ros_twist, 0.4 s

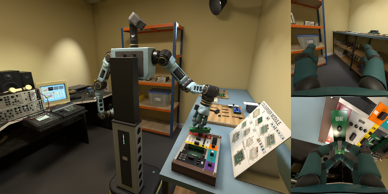R -118 -521 977, -10 24 -97, -93 -36 1, 5, tips 19 -10 130, 19 12 131, -19 5 130, -19 -5 130. L 205 260 848, 83 -54 10, -55 -83 4, 112, tips 19 66 131, 19 -66 131, -19 -66 131, -19 66 131. Base. Camera -985 -599 1401, 86 42 -28, 44 -90 -2

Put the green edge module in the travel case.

right_twist: {linear: {x: -0.211, y: 0.005, z: -0.002}, angular: {x: 0.03, y: 0.03, z: -0.47}}
right_gripper: {position: 0.000}
right_thumb: {thumb_x: 0.000, thumb_y: 0.000, thumb_z: 0.000}
right_index: {index_x: 0.000, index_y: 0.000, index_z: 0.000}
right_middle: {middle_x: 0.000, middle_y: 0.000, middle_z: 0.000}
right_ring: {ring_x: 0.000, ring_y: 0.000, ring_z: 0.000}
left_twist: {linear: {x: -0.001, y: -0.001, z: 0.000}, angular: {x: 0.00, y: 0.00, z: 0.00}}
left_gripper: {position: 0.112}
left_thumb: {thumb_x: 0.000, thumb_y: 0.000, thumb_z: 0.000}
left_index: {index_x: 0.000, index_y: 0.000, index_z: 0.000}
left_middle: {middle_x: 0.000, middle_y: 0.000, middle_z: 0.000}
left_ring: {ring_x: 0.000, ring_y: 0.000, ring_z: 0.000}
cmd_vel: {linear: {x: 0.000, y: 0.000}, angular: {z: 0.000}}
